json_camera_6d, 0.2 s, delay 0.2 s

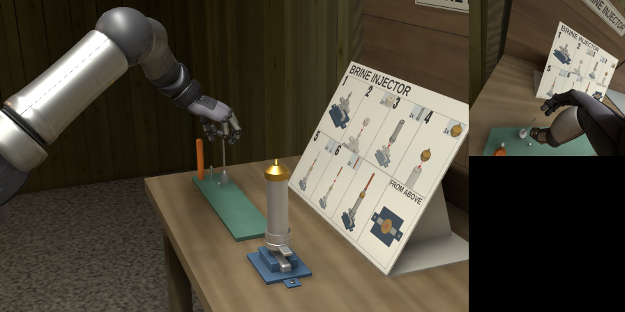R -27 -40 1367, 13 78 62, 96 7 -28, 32, tips 13 17 105, 20 62 105, 6 62 105, -8 34 56. Base. Camera 541, -4 -94 -34
{"arm": {"position": [-0.027, -0.040, 1.367], "rotation": [0.263, -0.626, 0.734, 0.956, 0.069, -0.284], "gripper": 0.032, "thumb": [0.013, 0.017, 0.105], "index": [0.020, 0.062, 0.105], "middle": [0.006, 0.062, 0.105], "ring": [-0.008, 0.034, 0.056]}, "base": [0.000, 0.000, 0.000]}

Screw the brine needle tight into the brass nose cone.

{"arm": {"position": [-0.021, 0.027, 1.400], "rotation": [0.269, -0.586, 0.764, 0.957, 0.070, -0.283], "gripper": 0.032, "thumb": [0.013, 0.017, 0.105], "index": [0.020, 0.062, 0.105], "middle": [0.005, 0.062, 0.105], "ring": [-0.008, 0.034, 0.056]}, "base": [0.000, 0.000, 0.000]}
